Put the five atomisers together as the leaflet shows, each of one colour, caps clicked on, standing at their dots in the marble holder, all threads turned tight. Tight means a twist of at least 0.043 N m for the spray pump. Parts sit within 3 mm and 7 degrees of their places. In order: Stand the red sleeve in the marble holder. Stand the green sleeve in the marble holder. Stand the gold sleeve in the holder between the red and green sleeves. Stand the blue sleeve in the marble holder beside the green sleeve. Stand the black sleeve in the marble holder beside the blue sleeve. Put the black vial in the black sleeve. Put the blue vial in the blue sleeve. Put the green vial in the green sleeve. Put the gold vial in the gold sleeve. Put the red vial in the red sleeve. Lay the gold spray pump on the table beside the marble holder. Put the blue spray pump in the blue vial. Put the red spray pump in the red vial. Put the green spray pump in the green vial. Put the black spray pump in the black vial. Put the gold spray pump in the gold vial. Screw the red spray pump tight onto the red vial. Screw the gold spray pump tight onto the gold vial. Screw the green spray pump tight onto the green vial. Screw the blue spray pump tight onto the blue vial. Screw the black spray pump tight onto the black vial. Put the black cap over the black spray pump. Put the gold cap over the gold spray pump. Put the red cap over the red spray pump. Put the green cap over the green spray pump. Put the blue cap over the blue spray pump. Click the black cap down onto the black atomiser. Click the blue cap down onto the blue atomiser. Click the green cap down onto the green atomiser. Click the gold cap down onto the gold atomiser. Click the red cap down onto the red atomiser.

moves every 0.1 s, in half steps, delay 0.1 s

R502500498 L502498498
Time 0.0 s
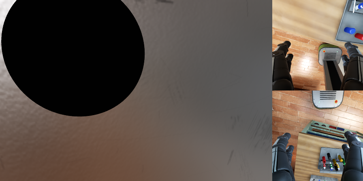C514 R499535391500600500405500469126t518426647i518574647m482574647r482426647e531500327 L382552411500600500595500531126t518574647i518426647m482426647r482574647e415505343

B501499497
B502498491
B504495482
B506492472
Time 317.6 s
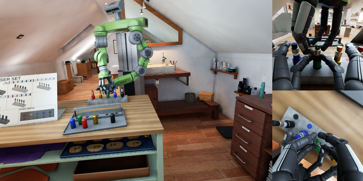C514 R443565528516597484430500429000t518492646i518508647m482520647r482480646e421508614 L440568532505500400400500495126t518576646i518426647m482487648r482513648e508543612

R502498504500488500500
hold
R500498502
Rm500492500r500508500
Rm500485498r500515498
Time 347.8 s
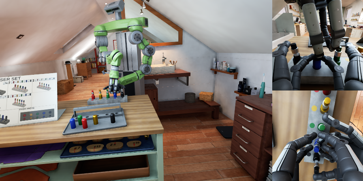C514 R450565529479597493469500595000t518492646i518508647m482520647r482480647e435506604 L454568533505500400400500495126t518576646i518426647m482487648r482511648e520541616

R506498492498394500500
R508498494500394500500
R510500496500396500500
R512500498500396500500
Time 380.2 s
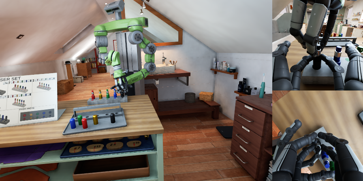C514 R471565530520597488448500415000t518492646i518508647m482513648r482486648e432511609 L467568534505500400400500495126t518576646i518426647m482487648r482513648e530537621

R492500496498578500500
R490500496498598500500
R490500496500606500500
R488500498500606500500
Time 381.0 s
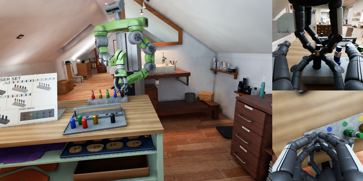C514 R466565528490597480411500545000t518492646i518508647m482513648r482486648e438514609 L467568534505500400400500495126t518576646i518426647m482487648r482513648e530537621

R490500510498606500500
R492500512500606500500
R494500512500608498500
R494498514500608500500
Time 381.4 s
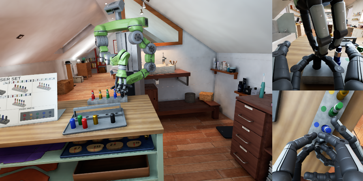C514 R464565530479597493471500596000t518492646i518508647m482514648r482487648e442511603 L467568534505500400400500495126t518576646i518426647m482487648r482513648e530537621

R496498514500606500500
R500500514500606500500e505472470 Le500502500
R504500514500608500500e501476472
R504500514500608500500e495494476 Le500498500
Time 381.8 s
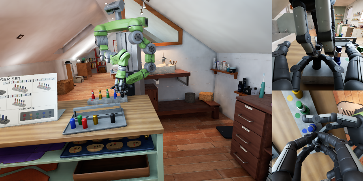C514 R464565533479597509540500592000t518492646i518508647m482514648r482486648e443507598 L467568534505500400400500495126t518576646i518426647m482487648r482513648e530538621

R506498510498608498500e491502480
R508498508498606498500e488510486 Le500496500
R508500508500606500500
R510500506500608500500
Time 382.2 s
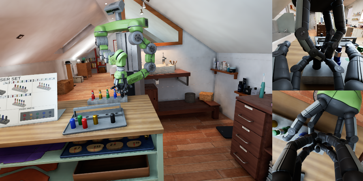C514 R466565536494598521597500525000t518492646i518508647m482514648r482486648e441508594 L467568534505500400400500495126t518576646i518426647m482487648r482513648e530537621

R512502502500608498500
R510502500500606498500
R510500500500606498500
R510502498500608498500
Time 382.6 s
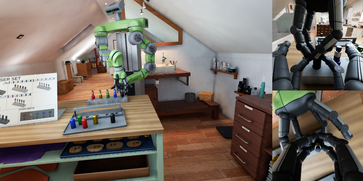C514 R469565535510598520590500456000t518492646i518508647m482514649r482487648e438514594 L467568534505500400400500495126t518576646i518426647m482487648r482513648e531537621

R508502496500608498500
R506500494500608500500
R504500490500608500500
R502500490498604498500
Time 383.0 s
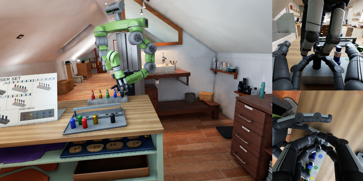C514 R471566532522598505520500402000t518492646i518508647m482514649r482487648e434526600 L467568534505500400400500495126t518576646i518426647m482487648r482513648e530537621

R500500492498586498500
R498500496500564498500
R498500498500536500500
hold
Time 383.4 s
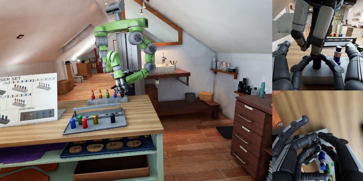C514 R471566531522597494473500404000t518492646i518508647m482514649r482487648e434530603 L467568534505500400400500495126t518576646i518426647m482487648r482513648e530537621

hold
Rm500504500r500495500
Rm500507500r500489500
Rm500510500r500487499
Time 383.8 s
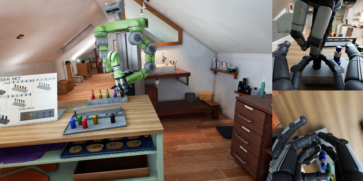C514 R471566530521597493471500404000t518492646i518508647m482516648r482483648e434530603 L467568534505500400400500495126t518576646i518426647m482487648r482513648e530537621

Rm500507500
Rm500501499r500499499
Rm500498499r500504500
Rr500506500
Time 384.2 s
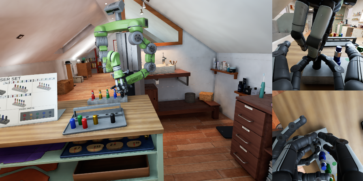C514 R471566530521597493471500404000t518492646i518508647m482522648r482475647e434530603 L467568534505500400400500495126t518576646i518426647m482487648r482513648e530537621

Rm500498499
Rm500499499r500502499
hold
hold
R500498506500478500500
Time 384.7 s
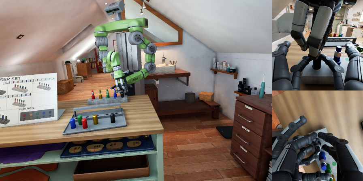C514 R471566530521597493471500404000t518492646i518508647m482519647r482480646e434530603 L467568534505500400400500495126t518576646i518426647m482487648r482513648e530537621

R500498508500454500500
R498496510500430500500
R498498512500412500500
R496498512500404500500
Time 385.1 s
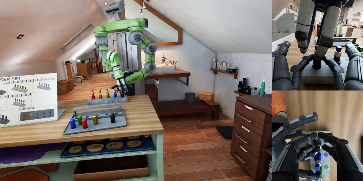C514 R471566532522597502511500401000t518492646i518508647m482519647r482480646e434528601 L467568534505500400400500495126t518576646i518426647m482487648r482513648e530537621

R496498514500402500500
R494498512500402500500
R492498510500402500500
R490496508500404500500
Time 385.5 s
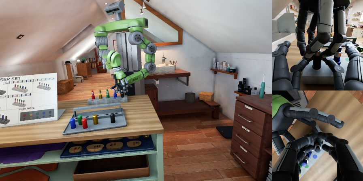C514 R470566535513597518580500441000t518492646i518508647m482519647r482480646e436518595 L467568534505500400400500495126t518576646i518426647m482487648r482513648e530537621

R488498508498404500500
R488498506498402500500
R488498504500406500500
R490498502500420500500
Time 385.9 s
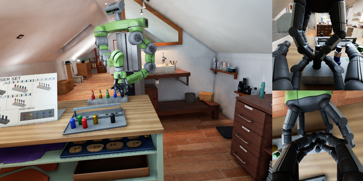C514 R467565536499598522600500508000t518492646i518508647m482519647r482480646e440511594 L467568534505500400400500495126t518576646i518426647m482487648r482513648e530537621

R492498502500440500500
R496498502500468500500
hold
hold
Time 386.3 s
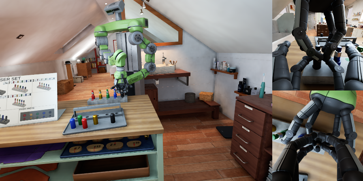C514 R466565536493597521593499536000t518492646i518508647m482519647r482480646e441509594 L467568534505500400400500495126t518576646i518426647m482487648r482513648e530537621

Rm500490500r500510500
Rm500485498r500514498
Rr500514498
Rm500488496r500517495
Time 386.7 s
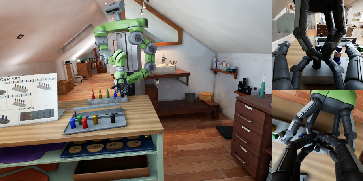C514 R466565536493597521594499535000t518492646i518508647m482514647r482485647e441509594 L467568534505500400400500495126t518576646i518426647m482487648r482513648e530537621

Rm500484494
hold
hold
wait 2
R500500504500520500500
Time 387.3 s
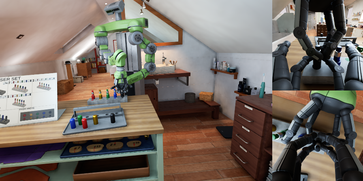C514 R466565535493598521594499535000t518492646i518508647m482514648r482486648e441509594 L467568534505500400400500495126t518576646i518426647m482487648r482513648e530537621

R504500504500542500500
R506500504500564500500
R508500504500580500500
R508500502500588500500
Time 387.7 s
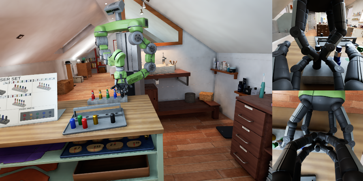C514 R468565536500598522600500500000t518492646i518508647m482514648r482486648e439513594 L467568534505500400400500495126t518576646i518426647m482487648r482513648e531537621

R508500502500588500500
R508502500500588500500
R508502498500586498500
R506500498500574498500
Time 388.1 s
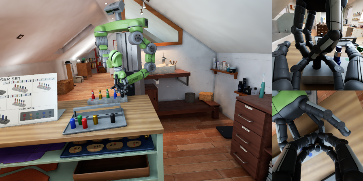C514 R470565535512598518584500446000t518492646i518508647m482514648r482486648e437518595 L467568534505500400400500495126t518576646i518426647m482487648r482513648e531537621

R504500498500554498500
R502500500500530498500
hold
R500500504500502500500
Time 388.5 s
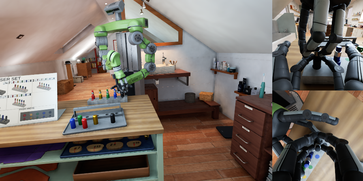C514 R471566534519597512555499417000t518492646i518508647m482514648r482486648e435523597 L467568534505500400400500495126t518576646i518426647m482486648r482512648e531537621

hold
hold
Rm500508500r500492500
Rm500513500r500487500
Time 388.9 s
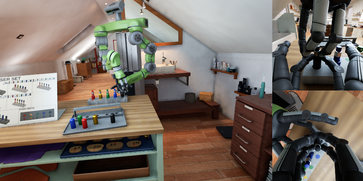C514 R471566534519598512555499416000t518492646i518508647m482514648r482486648e435523598 L467568534505500400400500495126t518576646i518426647m482486648r482512648e531537621

Rm500512499r500488499
hold
Rm500499499r500501499
R498496502m500495500r500505500
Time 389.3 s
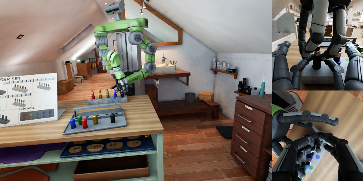C514 R471566534519597512555500416000t518492646i518508647m482525647r482475647e435523598 L467568534505500400400500495126t518576646i518426647m482486648r482512648e530537621

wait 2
Rm500498500
hold
R500498502
hold
Rm500492500r500509500
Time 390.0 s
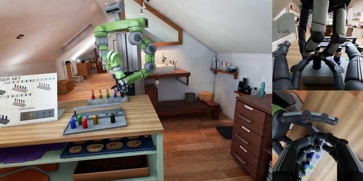C514 R471566534519597512555500416000t518492646i518508647m482520647r482480647e435523597 L467568534505500400400500495126t518576646i518426647m482486648r482512648e530537621

Rm500485497r500515497
Rr500514497
Rm500485495r500515495
Rm500482494r500518494
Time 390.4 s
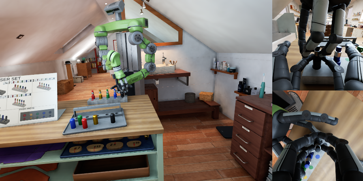C514 R471566534519597512555500416000t518492646i518508647m482514647r482486647e435523597 L467568534505500400400500495126t518576646i518426647m482487648r482512648e530537621

hold
hold
hold
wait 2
R500500500500518500500
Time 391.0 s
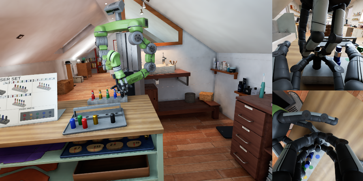C514 R471566534519597512555500416000t518492646i518508647m482514648r482486648e435523597 L467568534505500400400500495126t518576646i518426647m482487648r482512648e530537621

R500498498502538500500
R502498498502554500500
R502498496500566500500
R500498494498572500500
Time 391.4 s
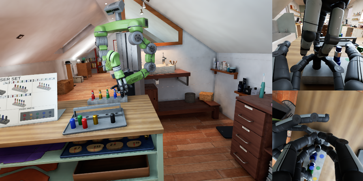C514 R471566533522597507526501403000t518492646i518508647m482514648r482487648e434525599 L467568534505500400400500495126t518576646i518426647m482486648r482512648e530537621

R500498494498572500500
R500498496500562500500
R498498498500546500500
R498500500500526500500
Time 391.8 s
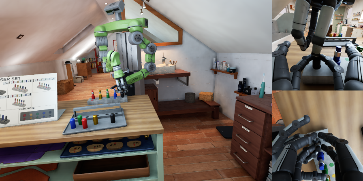C514 R471565531522597494475500403000t518492646i518508647m482514648r482487648e434530603 L467568534505500400400500495126t518576646i518426647m482486649r482510647e531537621

hold
hold
R500498504m500504500r500495500
Rm500507500r500487499
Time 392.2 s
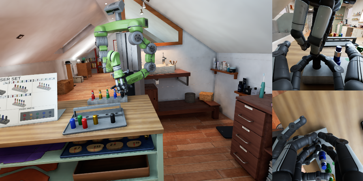C514 R471566530521598494471500404000t518492646i518508647m482515648r482488648e434530603 L467568534505500400400500495126t518576646i518426647m482486649r482510647e531537621

Rm500510500r500489499
Rm500508500r500489500
Rm500501499r500499500
Rm500497499r500503500
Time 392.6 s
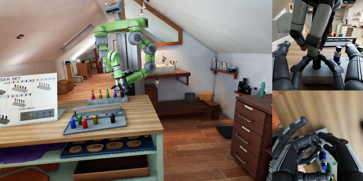C514 R471566531521598494471500404000t518492646i518508647m482524648r482476647e434530603 L467568534505500400400500495126t518576646i518426647m482486648r482511648e530537621

Rm500496499
Rm500497499r500503500
hold
hold
Lm500491500r500513500
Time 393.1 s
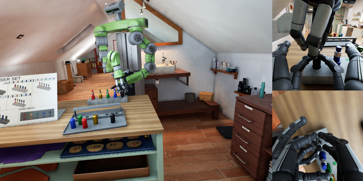C514 R471565531521598494471500404000t518492646i518508647m482520647r482480647e434530603 L467568534505500400400500495126t518576646i518426647m482486648r482511648e530537621

Lm500487500r500511499
Lm500487500r500510498
Lm500492500r500508499
Lm500501499r500502500
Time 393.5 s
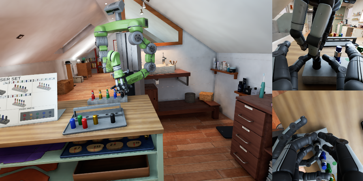C514 R471566531521598494471500404000t518492646i518508647m482520647r482480647e434530603 L467568534505500400400500495126t518576646i518426647m482475648r482521646e530537621

Lm500504499r500500501
Lm500504499
hold
Lr500499500
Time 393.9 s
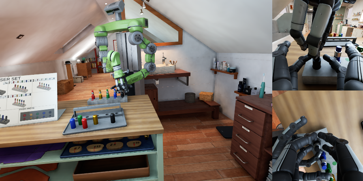C514 R471565531521598494471500404000t518492646i518508647m482520647r482480647e434530603 L467568534505500400400500495126t518576646i518426647m482478647r482522647e530537621

hold
hold
R500484502 L498498514
R500466502 L499498528
R500444502 L497498546
